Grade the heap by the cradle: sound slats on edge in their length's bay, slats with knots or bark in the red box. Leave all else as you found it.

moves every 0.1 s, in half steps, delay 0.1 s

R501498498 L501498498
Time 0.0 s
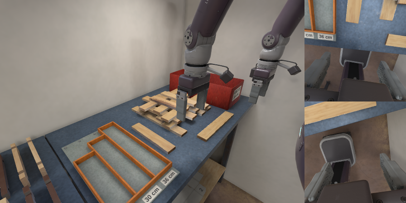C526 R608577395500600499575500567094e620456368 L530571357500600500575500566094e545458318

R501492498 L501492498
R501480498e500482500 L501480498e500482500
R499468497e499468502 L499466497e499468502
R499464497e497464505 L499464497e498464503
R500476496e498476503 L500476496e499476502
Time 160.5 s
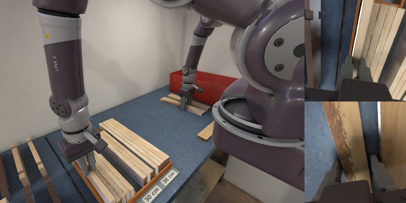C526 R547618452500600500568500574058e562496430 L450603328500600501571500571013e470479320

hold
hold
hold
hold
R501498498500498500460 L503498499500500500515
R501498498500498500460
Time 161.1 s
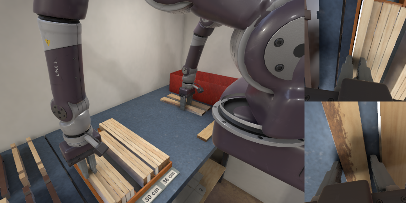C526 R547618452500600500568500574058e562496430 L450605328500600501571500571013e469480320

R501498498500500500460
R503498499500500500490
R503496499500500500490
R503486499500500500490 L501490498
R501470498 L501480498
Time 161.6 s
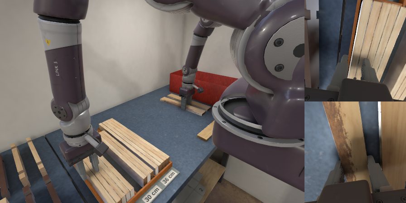C526 R547618452500600500567500574046e562496430 L450605328500600501571500571028e469480321

R504444501 L501466498
R509420504 L501456498
R521402511 L503458499
R532392521500502500500 L503468499
R545388530 L503484499
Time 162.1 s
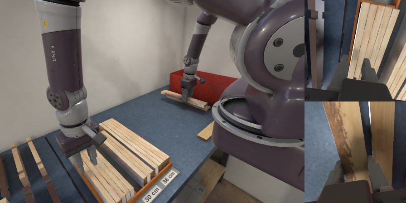C526 R549603453500600500567500574046e566482427 L449597328500600501571500571028e472473320

R555388536
R570406546
R584430555501502498500
R599460565501504498500
R608480573
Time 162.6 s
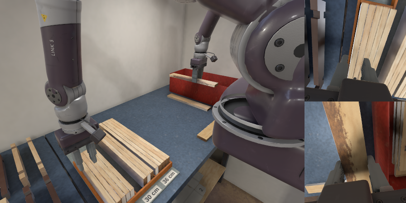C526 R564578463499600500568500573046e581464425 L450595328500600501571500571028e473472319

R611494575500504500500
R609500574
R594522561501502498500 L501498498
R570550546
R540582526
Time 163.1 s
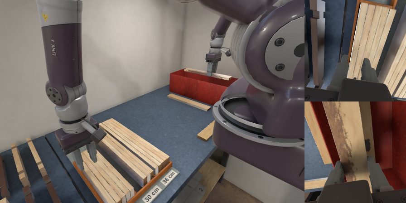C526 R590577482499600499570501571046e597470433 L450595328500600501571500571028e473472319

R518600512
R506592502
R501572498
R501544498
R501524496
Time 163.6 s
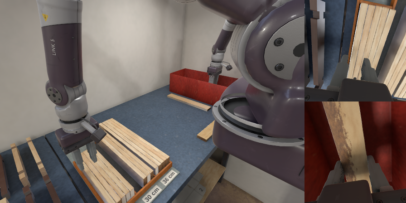C526 R596599485500600499570501571046e599488441 L450595329500600501571500571028e473472319

R501508498
hold
hold
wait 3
R501496496
hold
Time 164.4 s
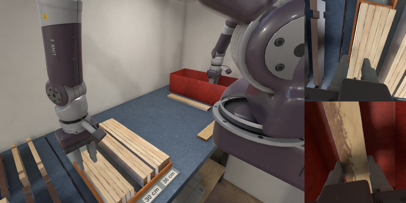C526 R596603485500600500570500571046e599491442 L450595328500600501571500571028e473472319

hold
hold
R499498497500502500517
hold
R501498498
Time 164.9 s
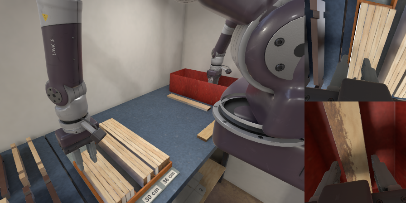C526 R595602485500600500571500571063e599490442 L450595328500600501571500571028e473472319

hold
R501492498
R499478497
R499452497
R501420498
R499404487
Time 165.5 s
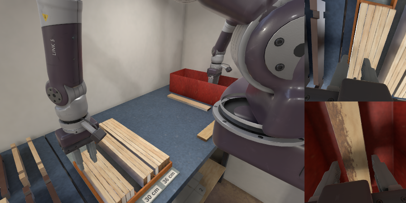C526 R595598485500600500571500571063e599487440 L450595329500600501571500571028e473472319

R492402468
R476420446
R455452423
R428478417500498500500
R402492426
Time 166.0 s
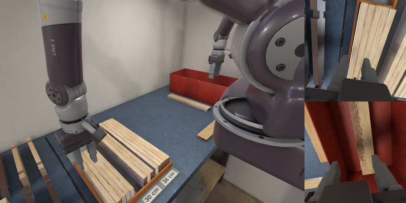C526 R591578475500600501571500571063e597467431 L450595328500600501571500571028e473472319

R391506450
R395526474
R414554489
R441588495
R465608499
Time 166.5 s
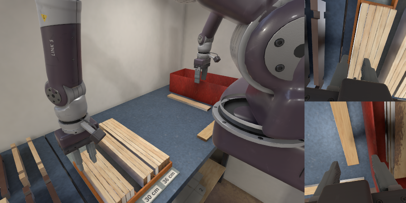C526 R566582465501600501570499571063e581468427 L449595328500600501571500571028e473472319

R481610500
R490590501
R496558499
R499532497
hold
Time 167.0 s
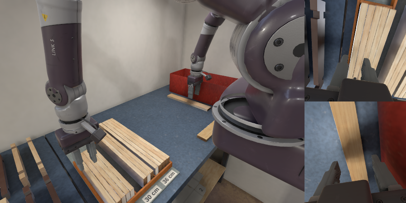C526 R561606465500600500570500571063e574487433 L450595328500600501571500571028e473472319

hold
hold
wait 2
R500500500
hold
hold
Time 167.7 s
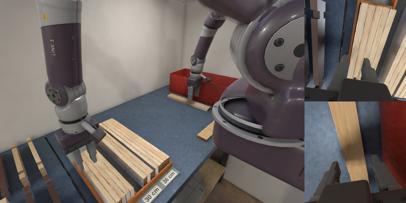C526 R560608465500600501570500571063e574489434 L450595328500600501571500571028e473472319

R503498499
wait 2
R501500498
R498506499
R498516499
R498524499
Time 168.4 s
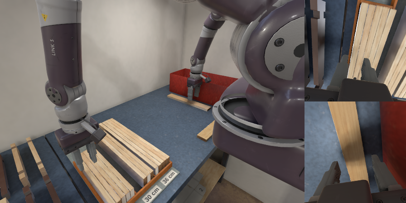C526 R560609465500600501570500571063e574489434 L450595328500600501571500571028e473472319

R500532500
R500536500
R501532498
R501522498
hold
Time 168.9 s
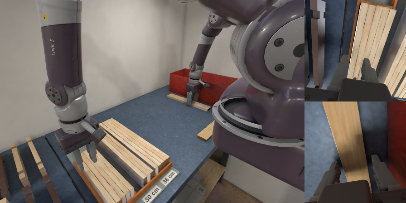C526 R560617465500600500570500571063e573497435 L450595328500600501571500571028e473472319

hold
hold
R501498498500498500460
R501500498500498500460
R501500498500500500460
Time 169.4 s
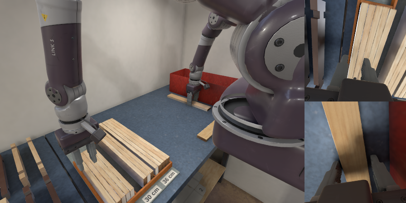C526 R560618465500600500570500572046e573498435 L450595328500600501571500571028e473472319

R503498499500500500490
R503492499500500500490 L504496501
R501482498500500500490 L509494504503500499500
R501462496499500502500 L523490513506500494500
R498440492 L543482526511500490500
R493432471494500506500 L563474539515500484500
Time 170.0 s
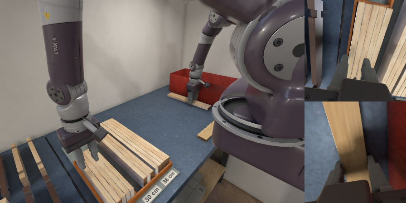C526 R560614465500600500570500572046e573495435 L452594330501600502571497571028e474471320

R483440441489500510500 L576468548519500482500
R474452409483500515500 L585466553521500478500
R466464384480500520500 L588464555524500478500
R460470371479500522500 L588464555525500476500
R459474366476500522500 L588462555524500478500
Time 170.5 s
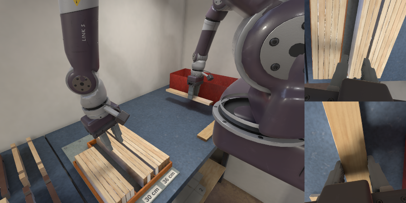C526 R555601448490599491569514571046e573480429 L470587342517597518568475569028e480464322

R460474364475500524500 L588462555523502477500
R460472364475500524500 L590462556524502475500
R459472366475500524500 L588462555524500475500
R459472366475500524500 L588460555524500478500
R461470367476500525500 L586462554524500478500
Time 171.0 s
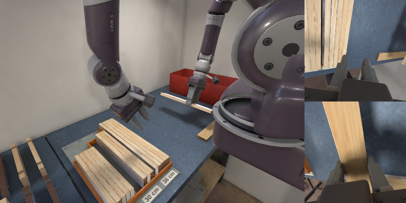C526 R544594414472592471564540565046e570474417 L493578356535586536561450561028e488460326

R462468365476498525500 L585466553523500477500
R461470369477498523500 L578478549519500482500
R464472376477500521500e470508454 L566496546514500485500
R471476398481500518500 L552516541508500491500
R479482426486500515500 L541532536
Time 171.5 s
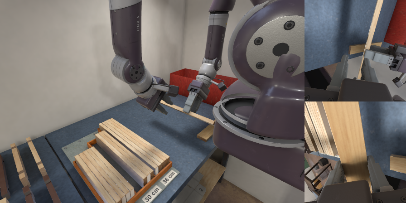C526 R534587381455577455555563555046e565473403 L513572369548573549551431552028e494461332

R488488456491500511500 L534536529
L528532523503500499500
L521524516e500528529
L514516512
L508508505
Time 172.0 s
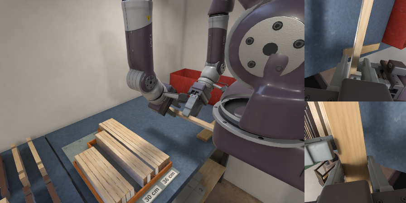C526 R531585371450571450550571550046e562475399 L520580377549571550550429550028e496470342

hold
hold
hold
hold
L501500498500500500472
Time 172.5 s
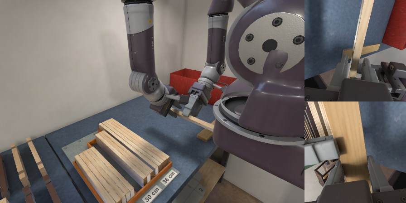C526 R531585371450571450550571550046e562475399 L521581378549571551550429550028e496471343

hold
hold
hold
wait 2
R501498498500500500517
hold
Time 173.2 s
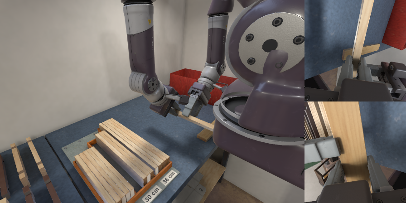C526 R531585371450571450550571550046e562475399 L521581378550571551550429550013e496471343

hold
hold
R506494502
R512484508
R523476520501496498500 L498496496
R535474530505488496500 L489492491496500502500
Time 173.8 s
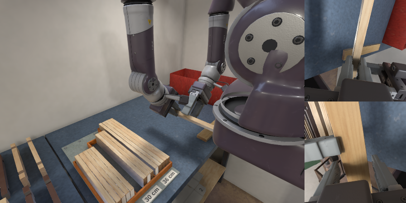C526 R532583372450571450550571550063e563473399 L521581378549571550550429550013e496471343

R545484537510478492500 L464492479492500509500
R551502538515464488500 L433496463485500516500
R554518542519454486500 L401504450475500524500
R554526545522450485500 L380514443468500531500
R553530547525448488500 L370520439464500536500
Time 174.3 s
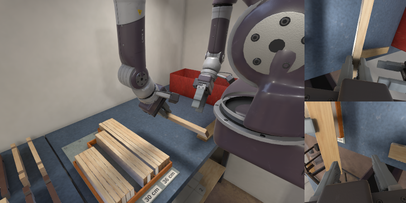C526 R543581381467578447540562567063e568467406 L508581371542580542557440557013e493466337

R554530545528446490500 L369522438463500538500
R554530545529446493500 L367520437463500538500
R553530547528448494500 L369520438463498538500
R551530550528448497500 L380522445467498536500
R551528550529448500500 L405528459474500528500
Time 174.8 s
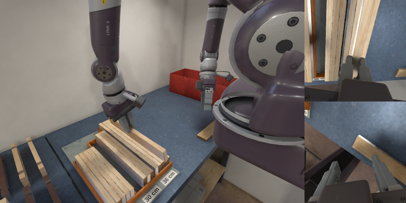C526 R556589394495591458507542590063e567468409 L475586355514598514569480569013e486464333

R551528550529446500500 L437532473484500521500
R551528550529446503500 L469528485492500512500
R548528551529446507500 L493518493497500505500
R546526550527448510500
R544526546524450511500 L503500499
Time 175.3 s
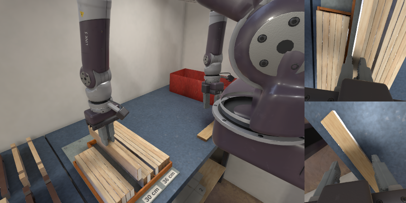C526 R569596407507598482463519591063e569471412 L460593349500600501571499571013e481470335

R545530537521452511500
R547532519518462509500e549530494 L501498498e500502500
R547534495512476508500e535534509
R540530479507488504500
R528522475
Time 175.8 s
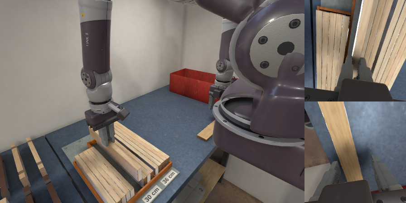C526 R580604414501600499432501574063e580477413 L460594349499600501571500571013e481470335

R517514485503498499500
R508504491
R503500495
hold
hold
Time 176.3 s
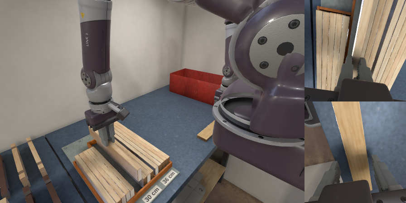C526 R584608411500600500430500572063e582481415 L460594349500600501571500571013e481470335

R499508502 L501506498
R497520505 L499518497
R497532505 L499532497
R499538502 L500540500
R500536500 L502538501
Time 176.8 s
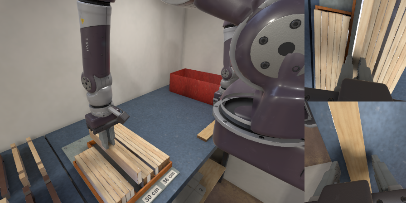C526 R583612412500600500430500572063e581485416 L460597349500600501571500571013e479474335

R501528498 L504530501
R502514497 L506518502
R501504498 L506508502
L505504503
hold
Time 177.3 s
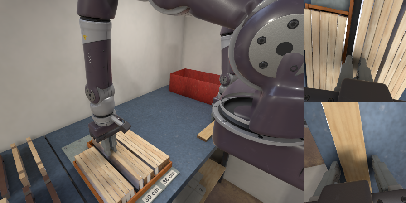C526 R583618412500600500430500572063e580491418 L461605349499600501571500571013e477480338

hold
hold
R501498498500500500460 L501498498500500500515
R501498498500500500460
R501498498500500500460
